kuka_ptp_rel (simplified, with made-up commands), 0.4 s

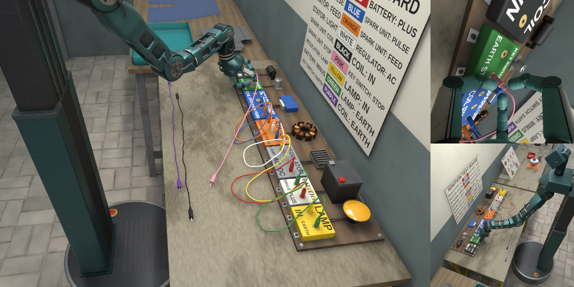R joints -38 30 75 -6 -96 37, 578 286 65, 77 1 -64, 64 0 77, 23, tips 0 -19 135, 18 10 136, -18 10 136. Torso joints 698. Base. Camera 233 -894 755, 13 75 -65, 99 -14 3

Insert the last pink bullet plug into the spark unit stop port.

PTP_REL {A1 -1.47, A2 -4.94, A3 15.38, A4 -1.34, A5 -10.23, A6 -2.35}
GRIP(24.6)
SET_thumb({thumb_x 0.0, thumb_y 0.3, thumb_z 1.0})
